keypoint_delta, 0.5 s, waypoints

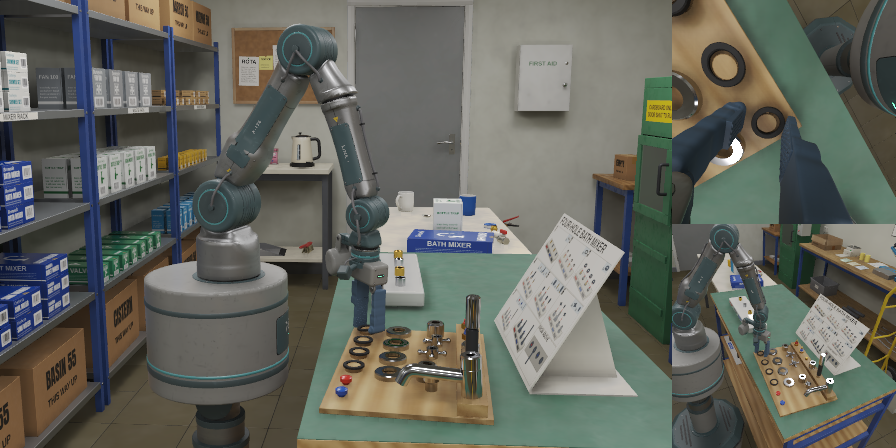R 58 496 1562, -4 100 7, -54 -8 84, 48. Base. Camera 528, 0 17 98, 100 0 0

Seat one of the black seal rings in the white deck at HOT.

R513447481500500499499500499 B500500500
